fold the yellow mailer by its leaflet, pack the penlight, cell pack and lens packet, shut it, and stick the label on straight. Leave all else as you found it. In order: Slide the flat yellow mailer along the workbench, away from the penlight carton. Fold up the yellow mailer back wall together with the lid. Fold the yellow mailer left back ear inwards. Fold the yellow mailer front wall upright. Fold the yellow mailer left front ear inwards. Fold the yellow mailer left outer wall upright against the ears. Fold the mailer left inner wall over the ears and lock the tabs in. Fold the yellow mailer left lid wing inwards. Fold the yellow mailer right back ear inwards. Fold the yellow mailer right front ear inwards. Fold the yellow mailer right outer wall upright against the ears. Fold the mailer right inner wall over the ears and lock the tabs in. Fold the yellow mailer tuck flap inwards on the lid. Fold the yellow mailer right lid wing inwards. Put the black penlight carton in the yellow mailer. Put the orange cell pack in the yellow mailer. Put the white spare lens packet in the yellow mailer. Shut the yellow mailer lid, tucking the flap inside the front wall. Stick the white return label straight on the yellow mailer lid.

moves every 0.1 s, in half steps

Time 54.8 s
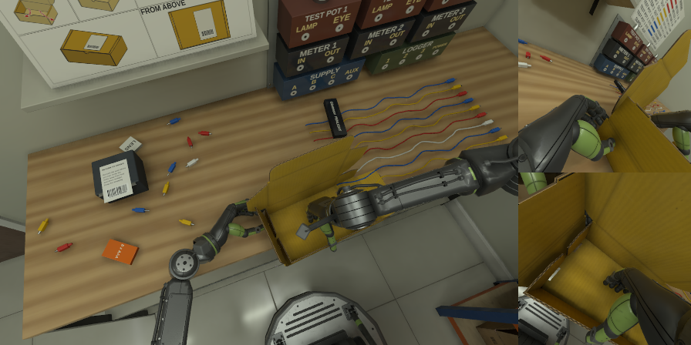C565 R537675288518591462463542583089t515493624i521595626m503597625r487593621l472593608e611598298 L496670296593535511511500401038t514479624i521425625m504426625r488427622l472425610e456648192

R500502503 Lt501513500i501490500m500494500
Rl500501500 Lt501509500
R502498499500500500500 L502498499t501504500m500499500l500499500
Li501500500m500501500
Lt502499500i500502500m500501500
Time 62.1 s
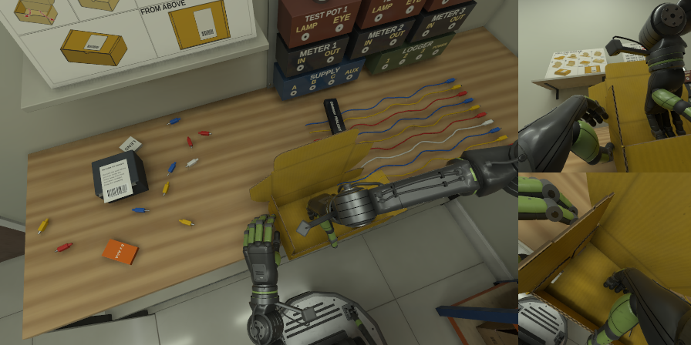C565 R537676290516592464463539584088t511489623i518590626m503594625r488593621l472593608e612599298 L505666289524541588532582453045t510483622i521423626m504424625r487423622l472421609e513668162

L522502504510518527500t510508502i500504500m500501500
L521502502511518529500t506487501i500512498m500506499
L521502502509518530500t506471496i500519496m500509497e470500506
L521502505509518530500t507464491i500520495m500509497e450500506
L518500504511518529500t507473493i501513497m500504499e448498510
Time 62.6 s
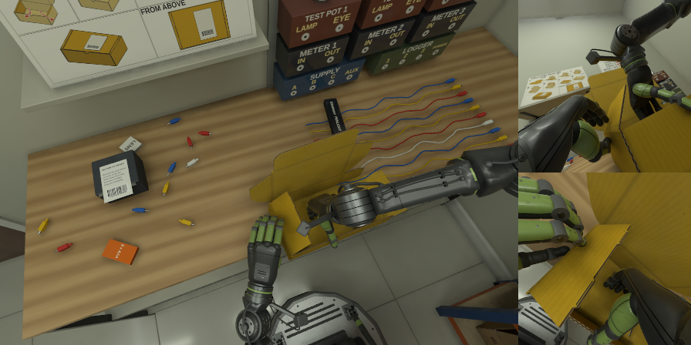C565 R537676290516592464463539584088t511489623i518591626m503594625r488593621l472593608e612599298 L508665289525541588499591458019t509467621i520434624m504432623r487423622l472421609e504668164

L520500503511518529500t507491498i501503499m500498501
L520498503509518530500t507505503i501506500m500504501r500515500l500515500
L522498504510520532500t507511504i501502501m500503501
L522500504510520532500t507512504i501500501m500502501
L521504502508518531500
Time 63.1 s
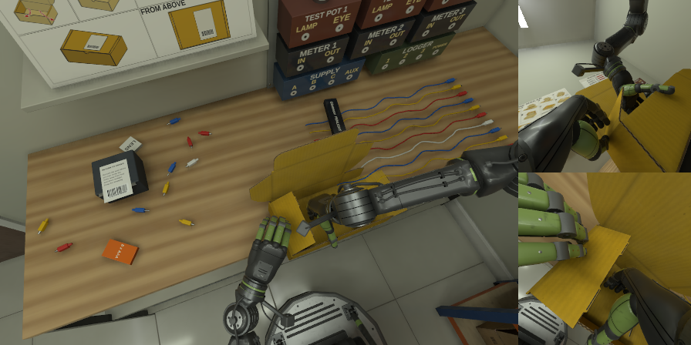C565 R537676290516592464463539584088t511489623i518591626m503594625r488593621l472593608e612599298 L510663288526539588467589470018t506469621i520438624m504435624r487437622l472435609e493667166

L520506503508518531500t509508503i500489501m500490501r500486500l501486500
L517504503508518529500t509501501i500502500m500503500r500504500l500504500
L512506504504512517500i500501500m500502500r500504500l500504500
Lt509499501i501507500m500507500r500511499l501511500
L511508505
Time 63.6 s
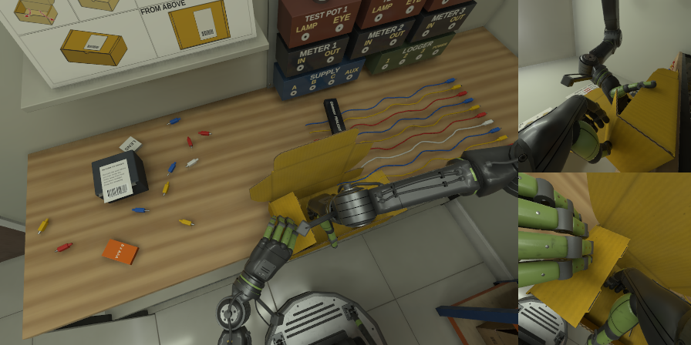C565 R537676290516592464463539584088t511489623i518591626m503594625r488593621l472593608e612599298 L511663288526540588447582479028t507477623i520433626m504435625r487440622l472438610e485665169

Lt508499501
Li500504499
hold
L511510505495504503500
R501518494491496501500 L516510508486510512500t508499501
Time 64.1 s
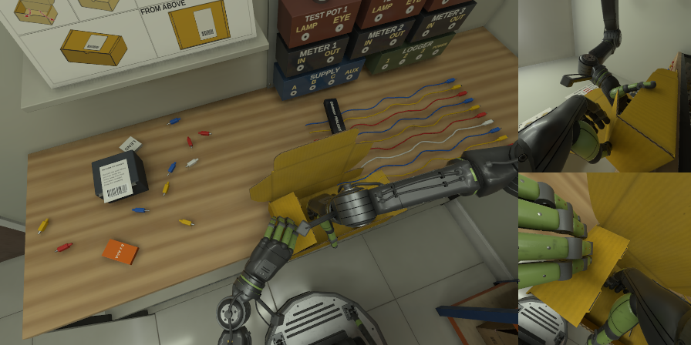C565 R537676290516592464463539584088t511489623i518591626m503595625r488593621l472593608e612599298 L512663288526541587445581478027t506478623i521435626m504437625r487442621l473440610e484665169

R503518493491496504500 L518512512479514519500
R504518495492496506500 L521514512478514521500
R504518495490494507500 L521514512478514521500e419458545
R505518497489494505500 L521514512476514522500t510495501i501500500e428454551
R507518495491496504500 L520518511475514520500e443456555
